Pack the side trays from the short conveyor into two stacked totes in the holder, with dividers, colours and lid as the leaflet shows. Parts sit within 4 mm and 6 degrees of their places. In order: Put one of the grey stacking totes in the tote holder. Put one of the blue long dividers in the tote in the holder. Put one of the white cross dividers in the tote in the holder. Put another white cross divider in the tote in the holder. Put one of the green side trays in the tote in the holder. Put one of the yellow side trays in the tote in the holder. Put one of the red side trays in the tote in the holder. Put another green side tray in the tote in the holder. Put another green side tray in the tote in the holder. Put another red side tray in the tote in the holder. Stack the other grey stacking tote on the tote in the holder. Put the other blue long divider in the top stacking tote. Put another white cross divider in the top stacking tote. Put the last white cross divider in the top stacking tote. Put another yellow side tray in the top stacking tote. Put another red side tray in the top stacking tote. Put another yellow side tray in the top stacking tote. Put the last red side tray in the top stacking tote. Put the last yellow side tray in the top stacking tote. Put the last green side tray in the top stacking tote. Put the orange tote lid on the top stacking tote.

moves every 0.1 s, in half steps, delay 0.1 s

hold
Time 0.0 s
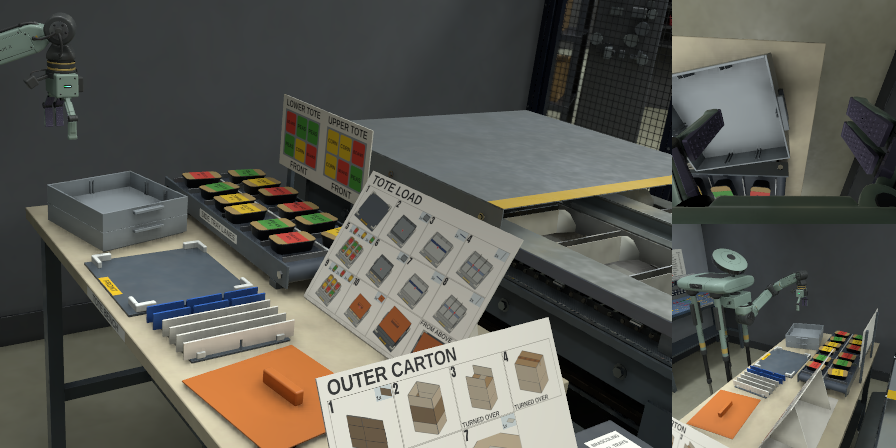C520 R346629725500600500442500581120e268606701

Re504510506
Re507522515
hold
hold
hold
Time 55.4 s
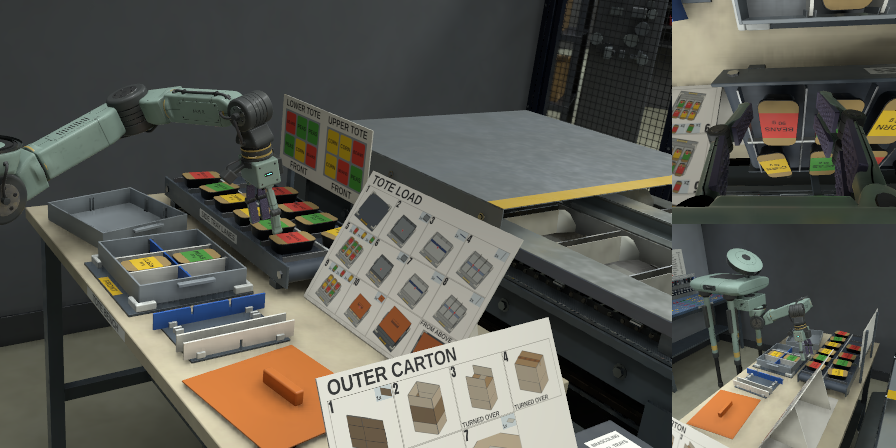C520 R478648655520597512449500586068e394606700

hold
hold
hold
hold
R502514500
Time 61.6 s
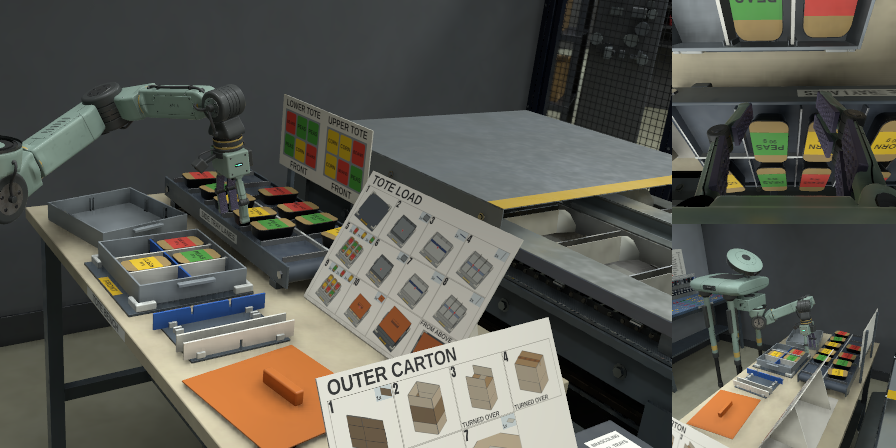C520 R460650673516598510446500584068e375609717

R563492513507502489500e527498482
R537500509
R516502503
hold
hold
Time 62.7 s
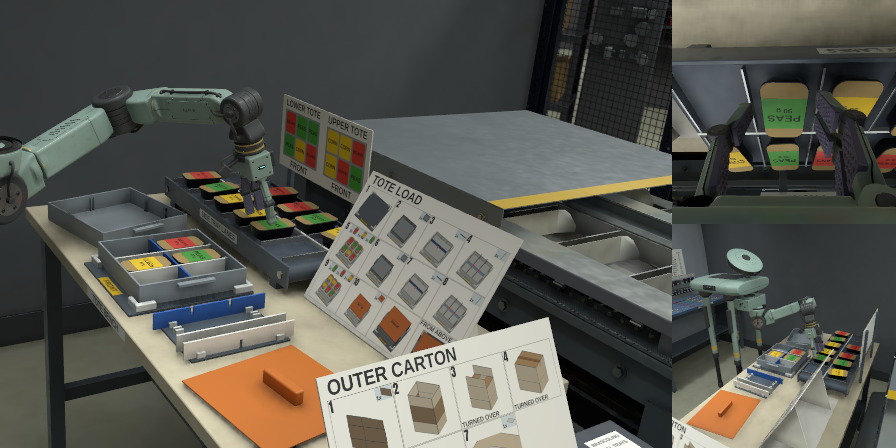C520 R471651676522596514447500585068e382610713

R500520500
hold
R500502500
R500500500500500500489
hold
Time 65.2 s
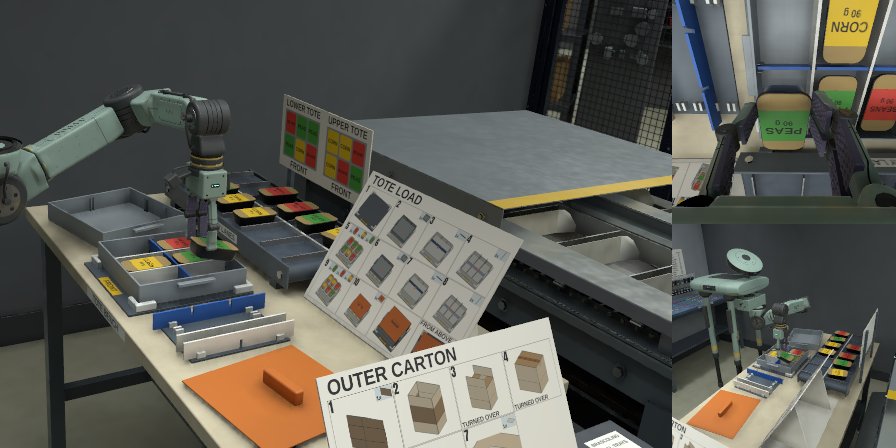C520 R445651632500600500445500583058e391606703

R502528502500500504500
R500544500
R500552500
R500544500
R502530502
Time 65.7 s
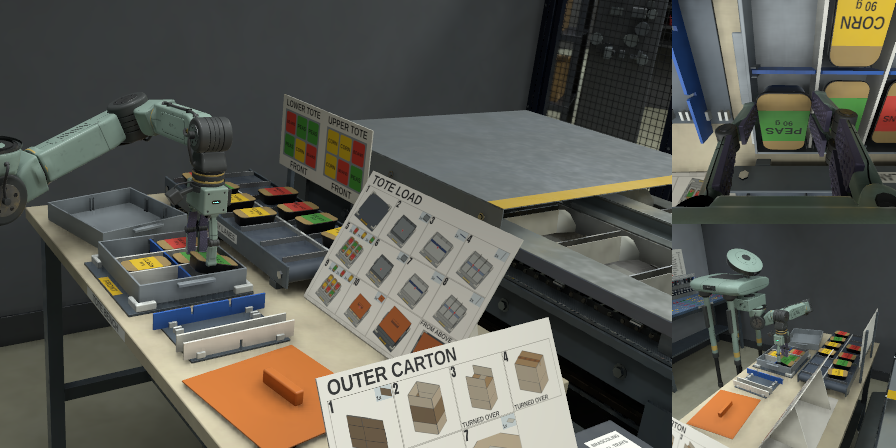C520 R446661633498600500445499583058e393611704

hold
R500504500
hold
hold
R500500500498502500510
Re498496500
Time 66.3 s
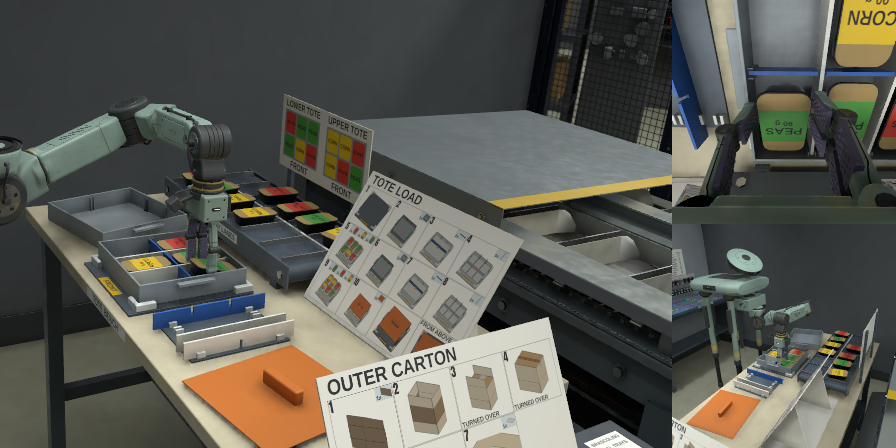C520 R446664633499600500445500583058e393613705

hold
R500500500
hold
hold
R500492506
R499478516502498500500
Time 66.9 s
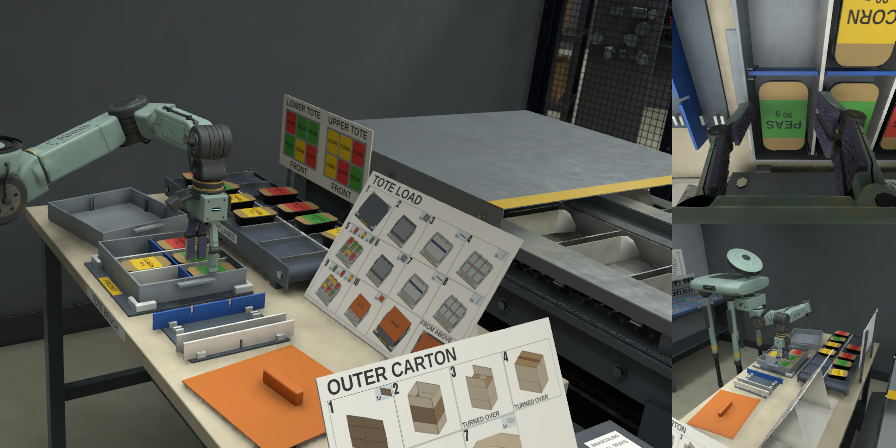C520 R446664633499600499445500584068e392612705

R495470542502498498500
R490472575504496494500
R488478603505496492500e428494551
R487484613505494492500e422496550
R485486613506494494500e424502546
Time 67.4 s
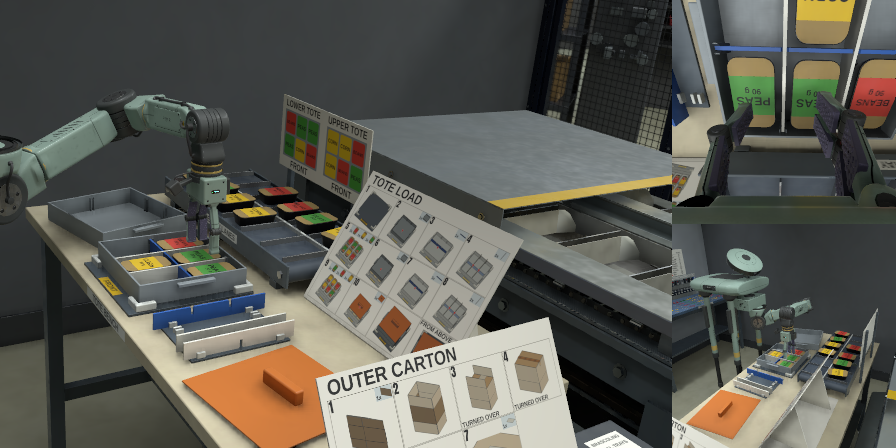C520 R445658644502600501444500583068e383611713

R485486609506496494500e427506540
R487486611507496492500e425506536
R487486615507494492500e425508532
R485486613506494494500e430508527
R485486609506494494500e436508521
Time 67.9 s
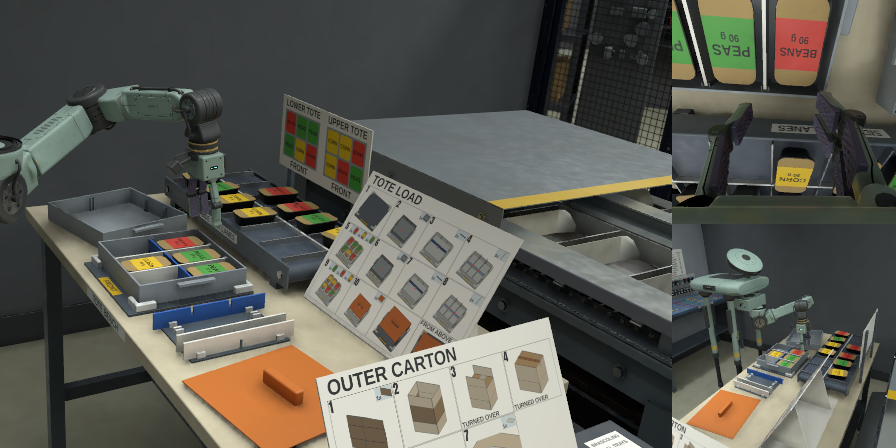C520 R441654677509599506440500580068e363612723

R487486613507494492500e434508519
R487486613507494492500
R487486613507496492500
R485486611507496492500
R485486609508494495500e455506507
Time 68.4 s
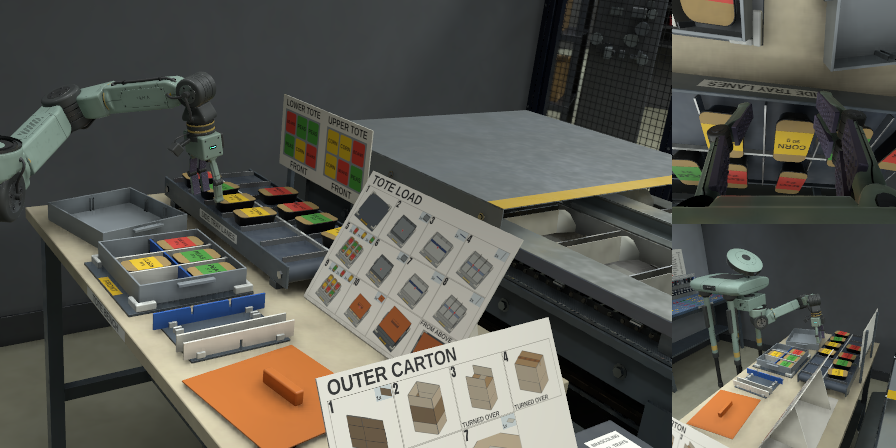C520 R438650706515598511436501577068e347616728

R487488611508494495500e460500503
R489494593506496494500e470500502
R491502569504496494500
R495506542
R499504516
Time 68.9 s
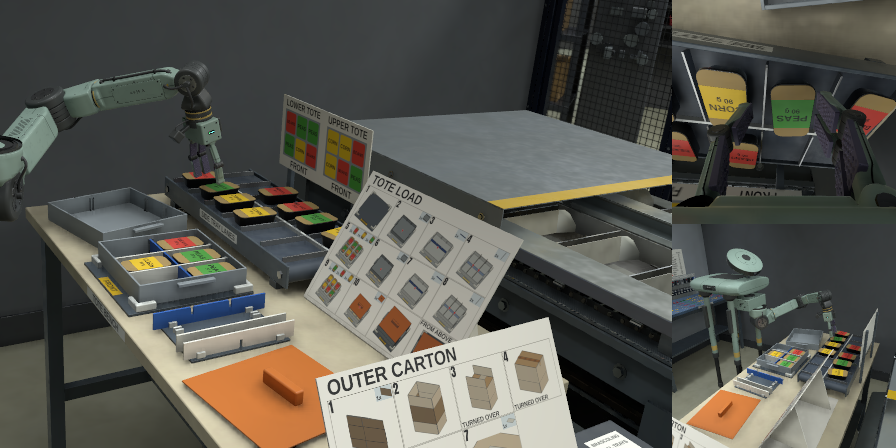C520 R434648732519597517433500574068e337617730

hold
hold
hold
hold
R502514498
R502530498
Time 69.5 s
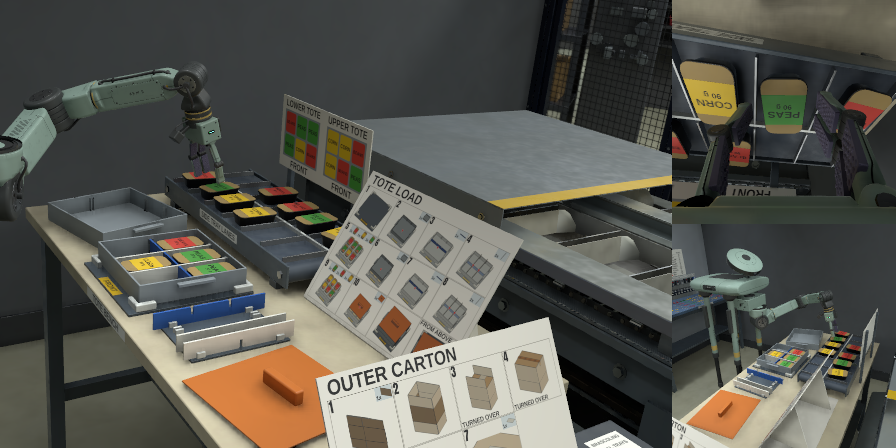C520 R434649734520596518433500574068e337618730

R500536500
R498532502500500500497
R500520500
hold
R500502498
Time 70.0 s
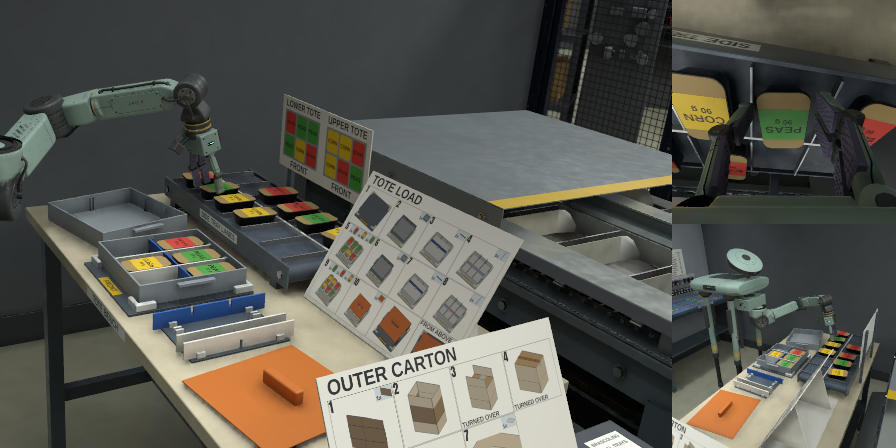C520 R434655734520596518433500574066e336622731

R500500500500500500489
hold
R500500500
hold
R500498500
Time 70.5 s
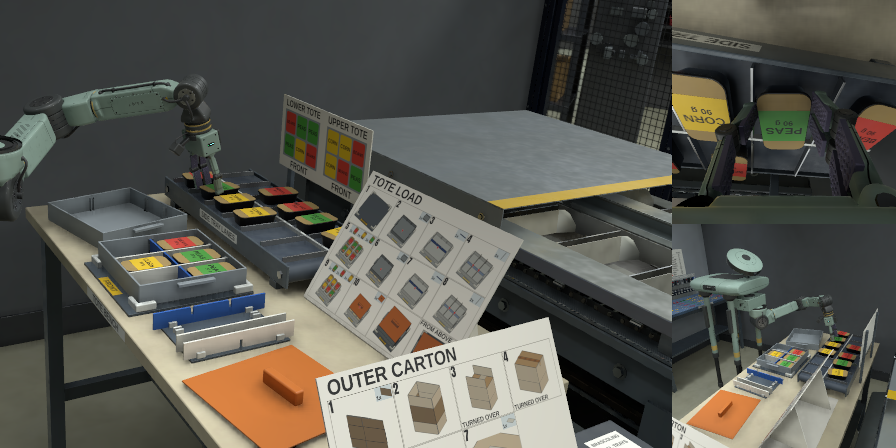C520 R434656734520596518433500574058e336622731

R500482500
R498462496e502474494
R490444473500502502500
R480436448498502504500
R470452423496504506500
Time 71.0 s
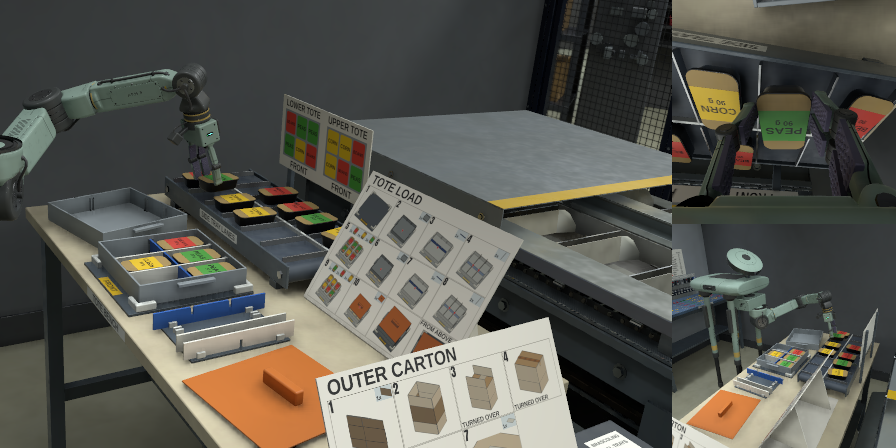C520 R433648730519597517433500574058e336618730

R463476409493504508500e490480493
R458498400493506508500e488486495
R458506398493506508500e490492497
R458510400493506508500e496494498
R458510398491506509500e502490496
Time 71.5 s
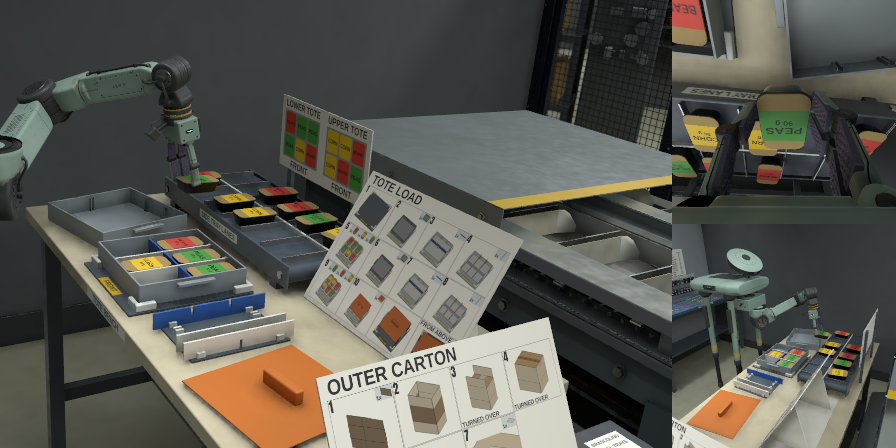C520 R423644706514598512437500577058e334613729

R460510399491506509500
R460510399493504508500
R458512398493504508500
R458510398493506510500e521482494
R458510398491506509500e525478490
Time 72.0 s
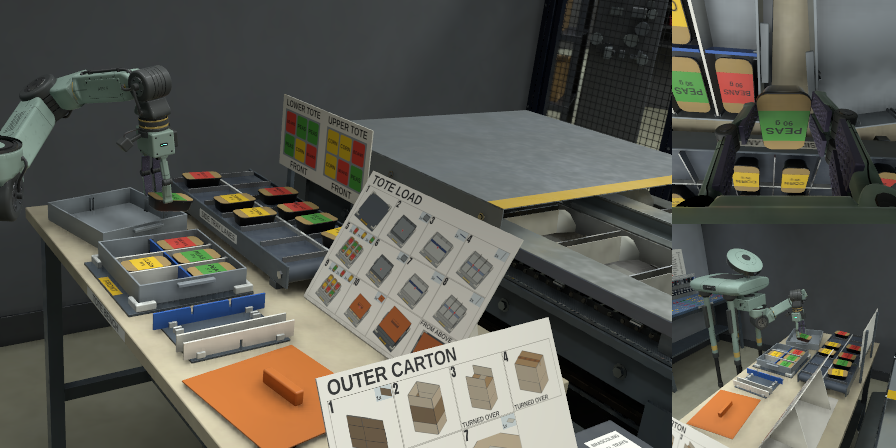C520 R412647680508599507440499580058e336610727

R460510399491506507500e527478490
R460512401493506508500
R461514405493506508500
R472516428493504508500
R480518450
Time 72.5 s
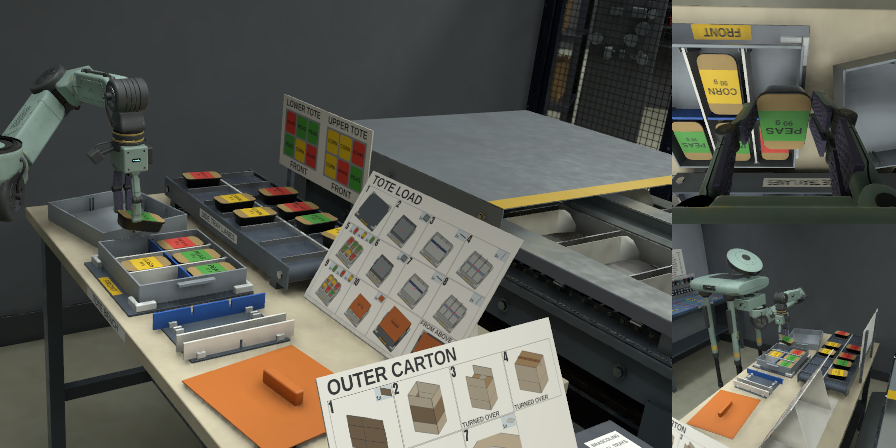C520 R401650655502600502445500583058e344604724

R490512475
hold
hold
hold
R500516500e513520507
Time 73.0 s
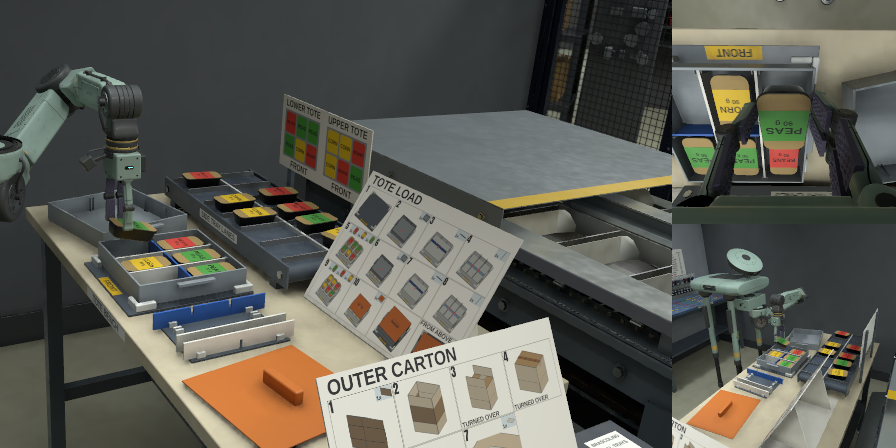C520 R400652650500600500445500583058e347603723

R500534500e525542514
R500548500e521542514
R500550500500502500500
R500540500
R502524500
